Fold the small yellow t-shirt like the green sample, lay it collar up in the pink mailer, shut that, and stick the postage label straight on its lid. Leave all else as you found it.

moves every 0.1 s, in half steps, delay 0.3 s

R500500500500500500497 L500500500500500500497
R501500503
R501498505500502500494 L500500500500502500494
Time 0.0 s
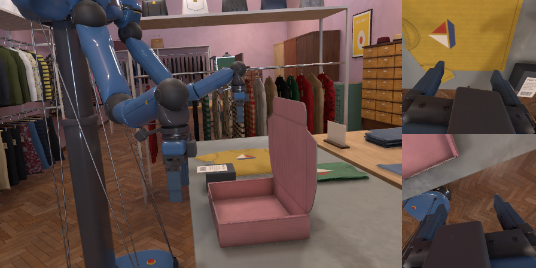C512 R483572424500600500490500400094e436525488 L541559602500600500490500400094e467524622

R505498512500506500500 L499500502500506500500
R508500518500508500493 L499502502500508500497
R511500525500512500500 L500504504500512500500
R514498531500514500500 L500504504500514500500
R516500537500516500500 L500504504500518500500
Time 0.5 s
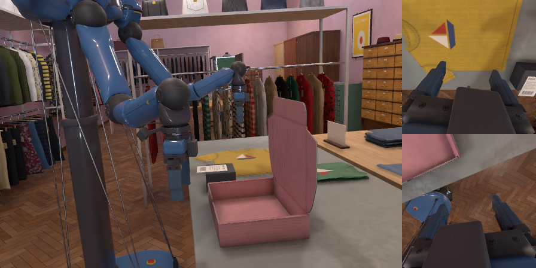C512 R484572426500600500487500401085e436526489 L541559602500600500487500401085e467524622

R518500541500520500494 L500504504500520500495
R522500545500522500500 L500506504500522500500
R524498551500524500500 L500506504500524500497
R523500555500526500500 L500506504500526500500
R527500557501528498495 L500508504500528500497
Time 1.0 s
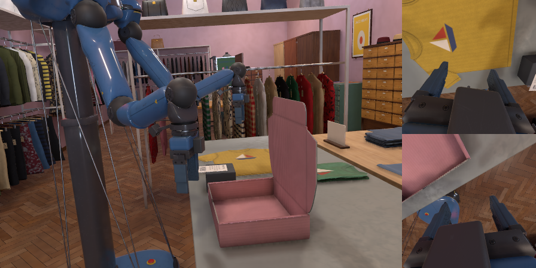C512 R488572435500600500472500404079e436528494 L541561603500600500472500404080e466524622

R529500561501530498500 L501508505500530500500
R530498564500530500497 L500508507500530500497
R531500567502532501500 L500508507500530500500
R532500568502532501497 L499508506500532500497
R531500569500532500500 L499508506500534500500
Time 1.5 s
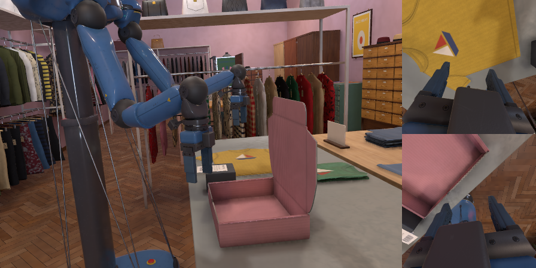C512 R495572451500600499448500415071e436531502 L541563605500600500447500415071e466525623

R531498569501534498497 L500510507500534500497
R533498570501534498500 L500510507500532500500
R533500570500534500497 L500508507500532500497
R533500570500534500500 L500508507500534500500
R531498569501534498497 L500510507500534500500
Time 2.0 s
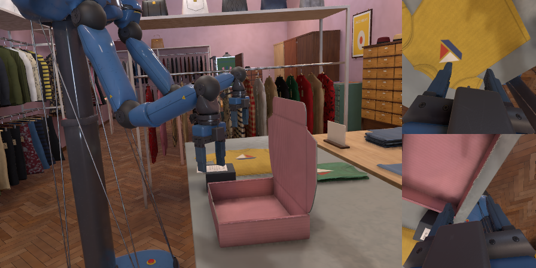C512 R504572470500600500424500435065e437533509 L541566606500600500424500436065e465525624

R530498568501532498500 L499510506500532500500
R531500567502532501500 L499508506500532500495
R530500564502530501500 L500506504500530500500
R529498561501530498495 L501508505500528500497
R527500557501528498500 L501508505498528499500
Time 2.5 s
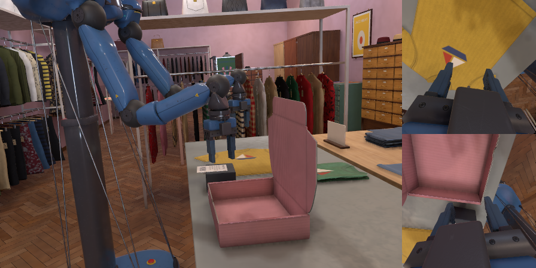C512 R513572490500600500407500462059e439533515 L541568608500600500407500463057e465526625

R526500555500526500497 L500506504498526499497
R524498551500524500500 L500506504500524500500
R521498547500522500497 L500506504500522500497
R520500542501520498500 L500504504501520498500
R517500538501518498497 L500504504501518498497
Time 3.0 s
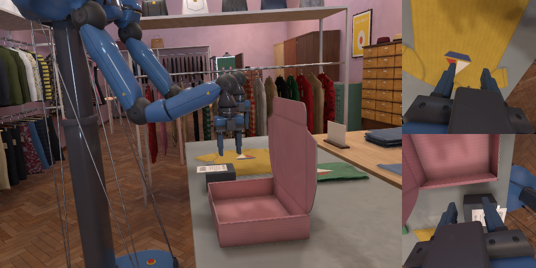C512 R520572506500600500401500489051e443532520 L541570609500600500401500489051e464526625

R512500530500516500500 L501504503500514500500
R511498525500512500497 L499502502500512500497
R508498518500508500500 L499500502500510500500
R505500512500506500500
R503500506 L500502500500502500500
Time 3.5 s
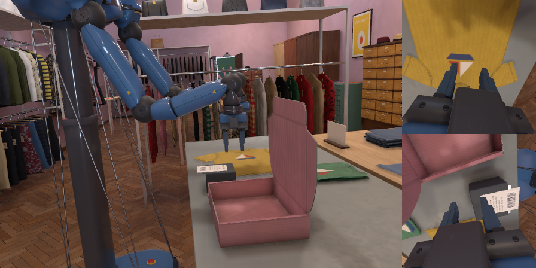C512 R525572516500600500400500506042e447530524 L541572611500600500400500506042e464526626

hold
hold
hold
B502501501
B506505505
R500500500 B512511510
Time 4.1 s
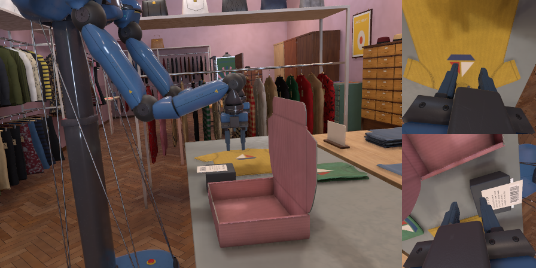C512 R526572519500600500400500510042e448530525 L541572611500600500400500510042e464526626

B518516515
B523520518
B527523521
B529525523
B529525524
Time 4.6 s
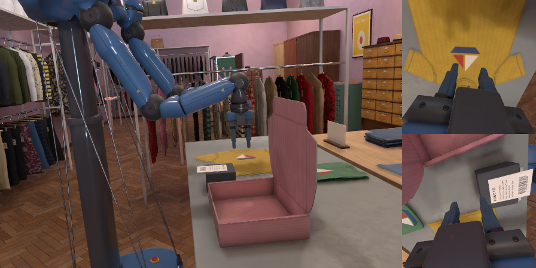C512 R534572527500600500400500506042e455530530 L546572620501600500400501506042e468526631

B529525523
B527524522
B524521520
B520517517
B515513512
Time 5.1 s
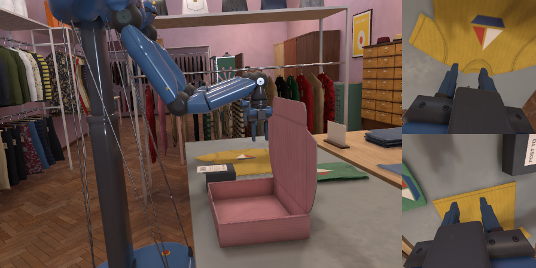C512 R558572556500600500400500497042e480530551 L561572649500600500400500497042e482526654

B510508508
B504503503
hold
hold
hold
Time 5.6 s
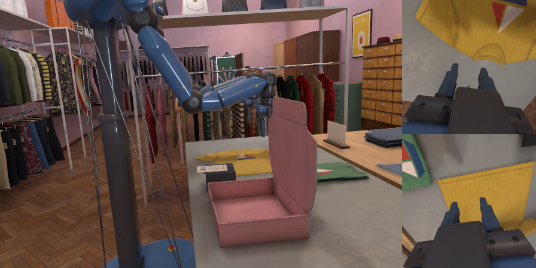C512 R567572569500600499400500492042e489530560 L566573662500600500400500492042e487526663

hold
hold
hold
R500510500e500510500 L500510500e500510500
R498526499e500526500 L498524499e500526500
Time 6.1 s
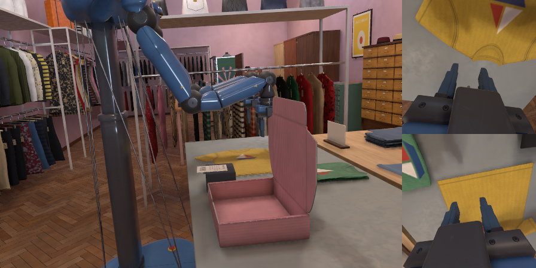C512 R566572568500600500400500493042e488530560 L566572661500600500400500493042e487526663

R498540499e500538500 L498540499e500538500
R500548500e498542499 L498548499e498542499
R500548500e498542499 L500548500e498542499
R500540500e500542500 L502540501e500540500
R500526500e503540499 L500526500e503540499
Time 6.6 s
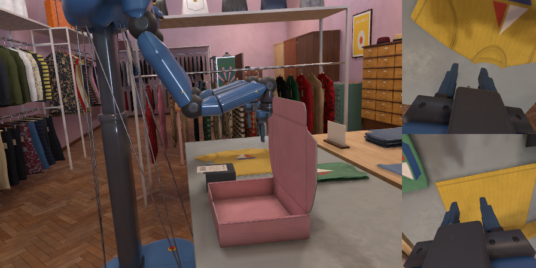C512 R566579568500600500400500493042e489535561 L566579661500600500400500492042e487531663

hold
hold
L500498500
hold
hold
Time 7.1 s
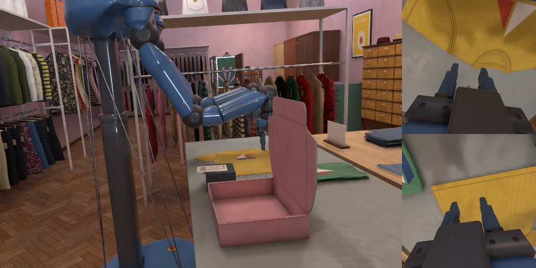C512 R567586568500600500400500493042e489544561 L566586661500600500400500492042e487541663

R500506500 L500506500
R503512499 L500512500
R504520500 L500518500
R507526500 L503526499
R507532500 L503534499
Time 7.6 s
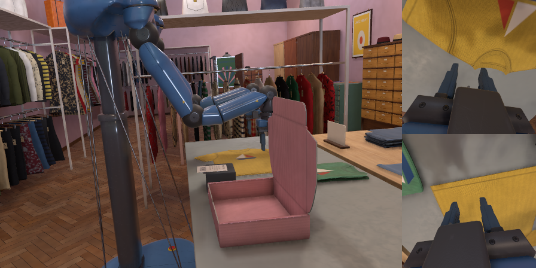C512 R567588568500600500400500492042e489544560 L566588661500600500400500492042e487541663

R510538499 L504538500
R510542499 L504542500
R512542500 L504542500
R512540500 L503540499
R510538499 L503538499
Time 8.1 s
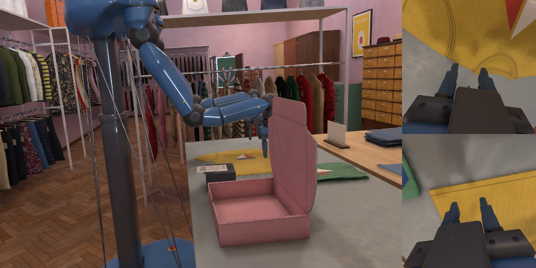C512 R569596568500600500400500493042e489544560 L567596661500600500400500493042e487541663

R507536500 L503534499
R507530500 L503528499
R504520500 L503520499
R504512500 L502514501
hold
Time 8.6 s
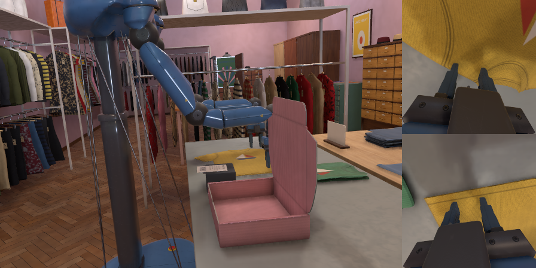C512 R572607568500600500400500493042e492542561 L568607661500600500400500492042e488540663

hold
hold
L498500499
hold
hold
R498500499
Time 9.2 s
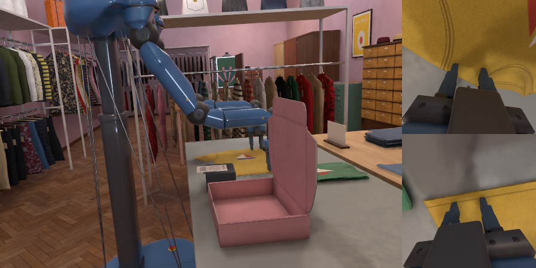C512 R572610568500600500400500493042e493542561 L568610661500600500400500492042e489540663

L498498499
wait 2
L500500500
hold
R498500499 L500502500
R498504499 L500504500
R500506500 L500504500
R500504500 L500504500
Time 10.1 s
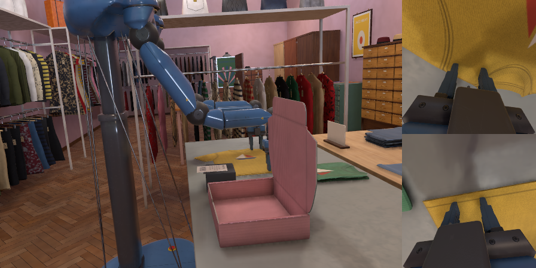C512 R572610568500600500400500493042e493542561 L568610661500600500400500492042e489540663

R500504500 L500506500
R500506500
hold
L500506500
hold
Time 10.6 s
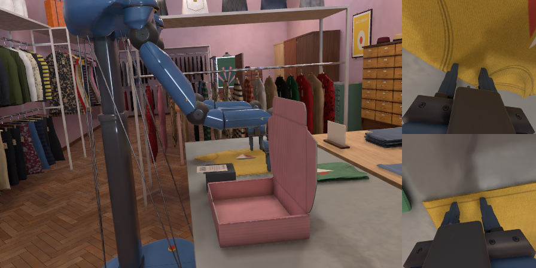C512 R572610568500600500400500493042e493542561 L568610661500600500400500492042e489539663

hold
hold
hold
R500506500500500500495 L500506500500500500495
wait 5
R500506500500500500495 L500506500500500500495
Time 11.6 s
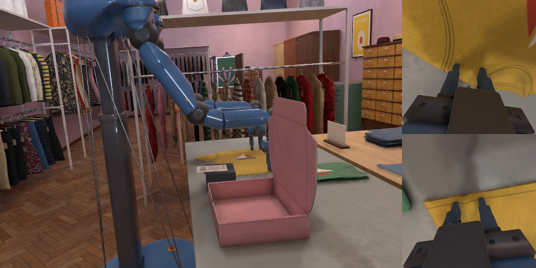C512 R572610568500600500400500493038e493542561 L568610661500600500400500492037e489539663

hold
hold
hold
R500504500501500503495 L500506500500500500495
R500506500
R500506500500500500500
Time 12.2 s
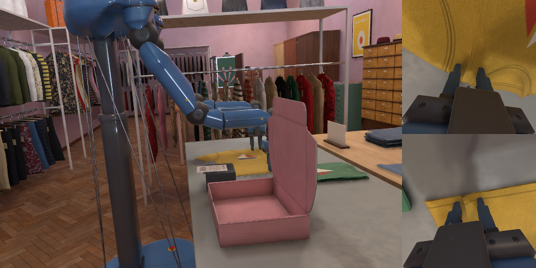C512 R572610568501600500400501492033e493542561 L568610661501600500400501492032e489539663

hold
R500506500500500500496 L498506499499500502495
hold
R498506499500500500497 L500506500
R498508499
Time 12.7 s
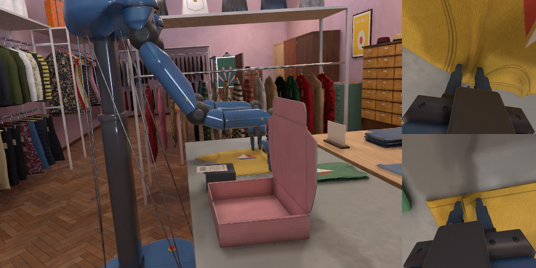C512 R572610568500600500400500492028e493542561 L568610661501600500400501492028e489539663

R498508499499500502497 L500506500502500501496
hold
R500506500 L500506500500500500497
hold
R500508500500500500494 L500504500500500500496
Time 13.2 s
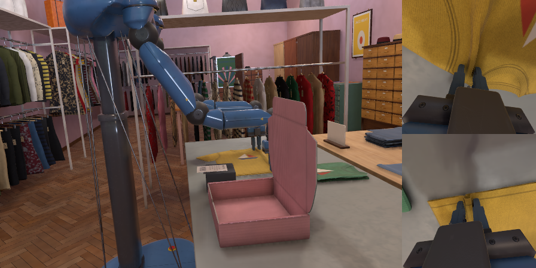C512 R572610568500600500400500492019e493542561 L568610661500600500400500492019e489539663

hold
R498508499 L500506500
hold
hold
hold
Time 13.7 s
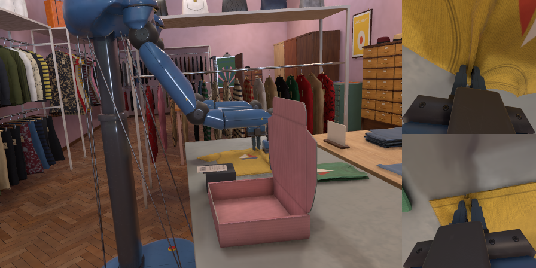C512 R572610568501600500400501492013e493542561 L568610661500600500400500492013e489539663

R498508499501500503493 L500508500500500500493
R498508499501500503493 L500506500500500500493
R498508499500500500493 L499506502499500502493
hold
hold
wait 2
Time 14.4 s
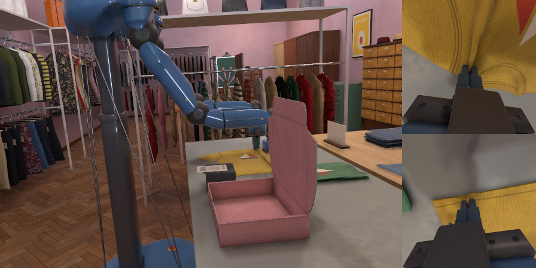C512 R572610568501600500400501492005e493542561 L568610661500600499400500493006e489539663

L498506499502500501490
hold
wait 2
L500506500500500500500
R497506501
hold
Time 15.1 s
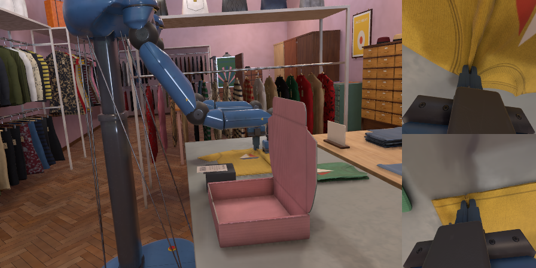C512 R572610568501600500400501492005e493542560 L568610661500600500400500493003e489539663

hold
R498508499
hold
hold
hold
R498506499
hold
R498508499
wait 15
R498506499
hold
R498508499
hold
hold
hold
hold
hold
hold
hold
hold
hold
hold
hold
hold
hold
hold
R498504499 L500504500
R498500499 L500500500500500500500
R500494500500500500500 L499494502501500498500
R499486502499500497500 L499486502499500497500
R499478502500500496500 L499478502500500496500
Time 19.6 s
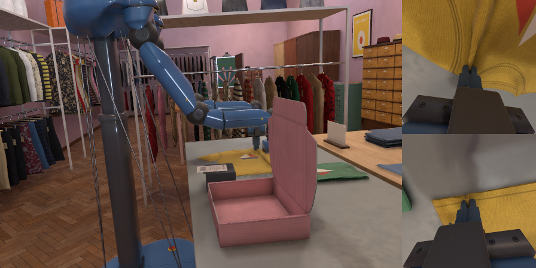C512 R572610568501600500400501492005e493542560 L568610661500600500400500493003e489540663

R499472502500500496500 L499472502500500496500
R500470500500500496500 L499468502500500496500
R502468501500500496500 L501468503501500494500
R503466502501500494500 L502466501501500494500
R502464504500500493500 L502464501501500494500
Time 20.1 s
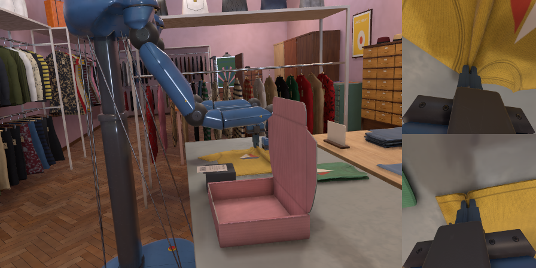C512 R572606568503600500400503492005e491543560 L568606661503600500400503493003e486541663

R501462503500500493500 L501462503500500493500
R501462503501500494500 L498462503500500493500
R502462501501500494500 L501462503501500494500
R502462501500500493500 L501464503501500494500
R503462502500500493500 L502462504500500493500
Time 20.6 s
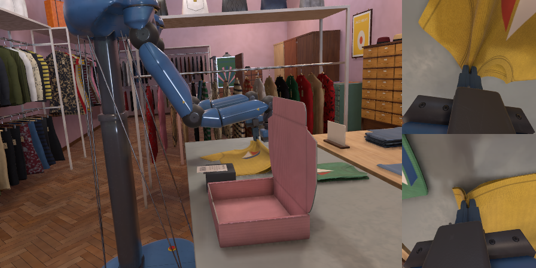C512 R573596568509600500401509492005e488544560 L568596662509600501401509493003e483543663

R504462505500500493500 L502462504501500491500
R506458506501500491500 L504458505501500491500
R506454506501500491500 L504456505501500491500
R506452506502500489500 L506452506502500489500
R508450507502500489500 L507450508502500489500
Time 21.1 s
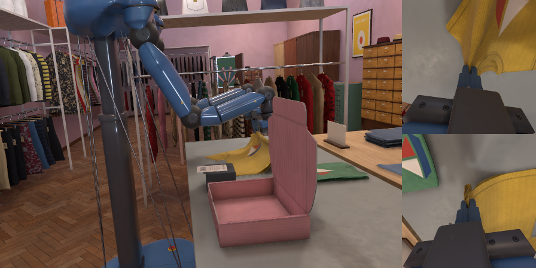C512 R574586569516599501402516493004e487545561 L569586663516599501402516493003e481544663

R509448508500500488500 L507448508500500488500
R511446509500500488500 L509446508501500487500
R511446509500500488500 L508446510501500487500
R513446510501500487500 L508446510501500487500
R513446510501500487500 L511446509501500487500
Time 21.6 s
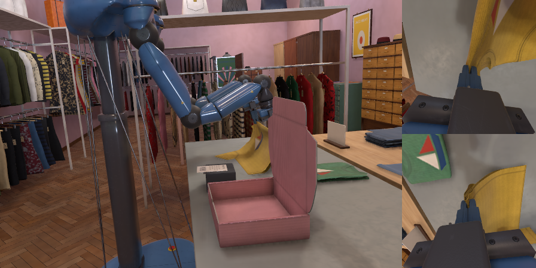C512 R576571571527596502404527493004e487545561 L571571665527596502404527493003e481544664

R513446510503500488500 L511446509501500487500
R513448510503500488500 L511448509500500488500
R512450507500500488500 L511450509502500489500
R512452507500500488500 L511452509502500489500
R513456510500500488500 L509454508501500487500
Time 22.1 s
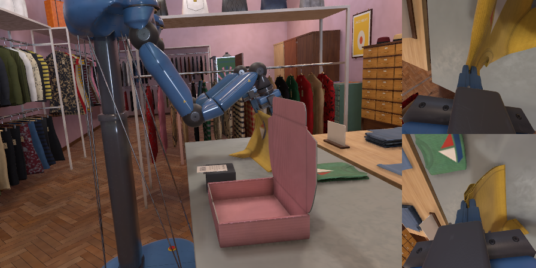C512 R579557574537593503407537493004e489544562 L573557667538593503408538493003e482544664

R511458509502500489500 L509458508500500488500
R512460507502500489500 L509462508502500489500
R513464505501500491500 L509464508502500489500
R512466507501500491500 L509464508501498491500
R514466508499500490500 L509464508501498491500
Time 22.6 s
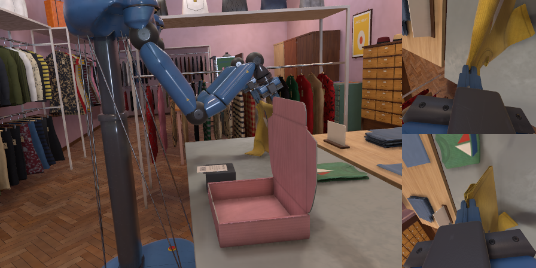C512 R583545576547588503412547493004e493542564 L576545669547588503412547494003e485542665

R517464507500500488500 L512464507502500489500
R515464506502500489500 L512466507502500489500
R515466506501500491500 L512466507499500490500
R517466507501500491500 L512466507499500490500
R517468507502500489500 L512468507502500489500
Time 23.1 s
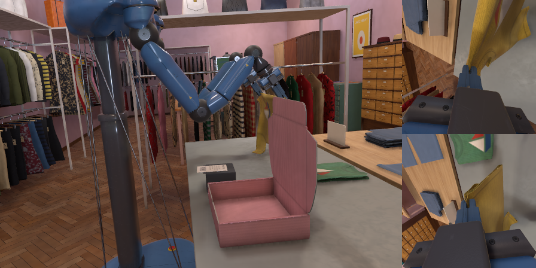C512 R587535578555583504417555494004e496540565 L579535671555583504417555494003e488540666

R515470506502500489500 L512470507502500489500
R513472505501500491500 L510470506501500491500
R512474507500500493500 L509474505500500493500
R512478507500500493500 L509478505501500494500
R511480504501500494500 L509480505501500494500
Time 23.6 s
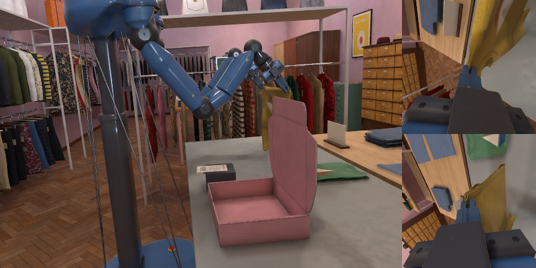C512 R591526580562578505422563494004e499537567 L582526673563578505423563494003e491538667

R508484502500500496500 L507484504500500496500
R504488500 L503488502500500496500
R502492501501500498500 L502494501
L500498500
R500500500
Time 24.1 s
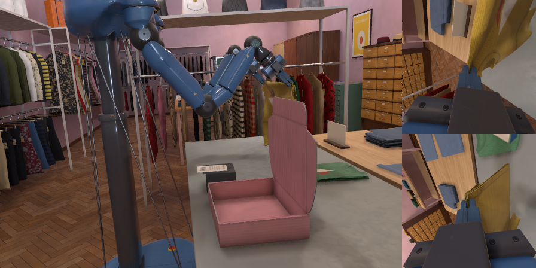C512 R594520581567574505426567494004e502535568 L585520675567574505426567494003e493537668

hold
hold
hold
hold
hold
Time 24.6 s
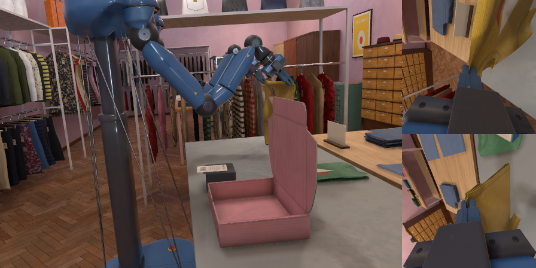C512 R595520582567574505426568495004e502535568 L585519675568573505427568495003e493537668

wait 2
R498504499 L500504500
R498510499498500499500 L498510499
R498516499 L497516501
R497518501 L497520501
R496520500501500498500 L497522501
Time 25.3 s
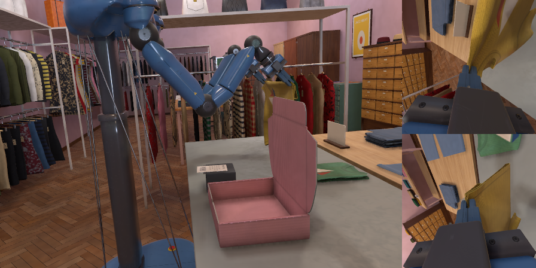C512 R595521582567574505426567495004e502535568 L585520675568573505427568495003e493537668

R494522499 L496520500
R490518497 L491516499
R485514498 L485514498
R478510499 L478512499
R470510499 L470510499
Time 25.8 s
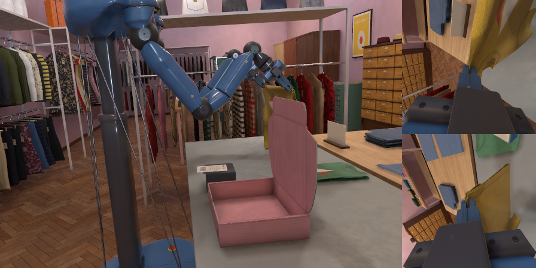C512 R593527581568573505427568494004e497539567 L584526675568573505427568495003e488540668

R464510498 L464510498
R463510497 L463510497
R464512498 L463512497
R466514499 L466512499
R469516498 L469516498
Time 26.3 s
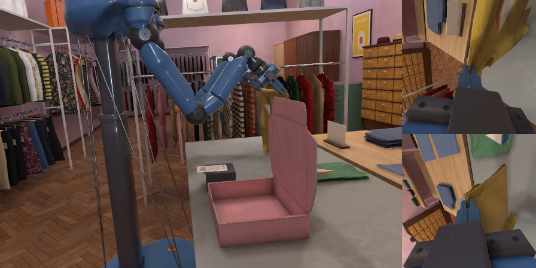C512 R585530581568573505427568494004e490543566 L576530674568573505427568495003e481544667

R470520496 L470520499
R469524498 L469524498
R469524498 L469524498
R471524497 L471524497
R476522498 L475522499
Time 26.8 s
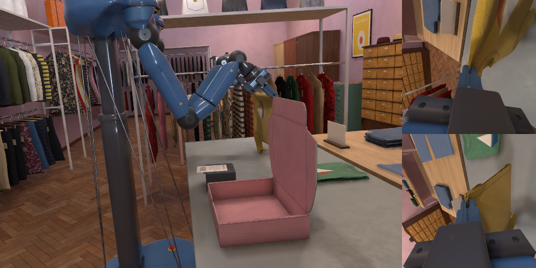C512 R577534580568573505427568494004e483547565 L568534674568573505427568495003e473548666

R482516499 L482516499
R488512500 L488512500
R496506500
hold
hold
